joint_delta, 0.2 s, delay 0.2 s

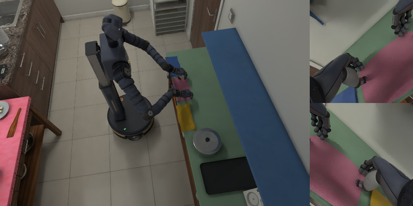R joints 33 54 -62 102 9 -41 64, 565 -252 801, 25 4 -97, 96 11 26, 24, tips 15 29 124, 21 68 125, 4 68 125, -13 68 122, -27 70 109. L joints 42 11 -73 86 -4 -64 67, 573 -55 801, 26 -5 -97, -95 19 -26, 24, tips 15 -29 124, 21 -67 126, 4 -68 126, -12 -68 121, -28 -70 109. Torso joints 713. Base. Camera 192 -1178 2378, 5 50 -86, 98 -19 -6

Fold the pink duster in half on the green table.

R481512506523484494513506t500494501i500501500m500500500r500499500l500500500 L485509497530488482505506t500506501i500500500m500500500r499500500l500499500 B500500500
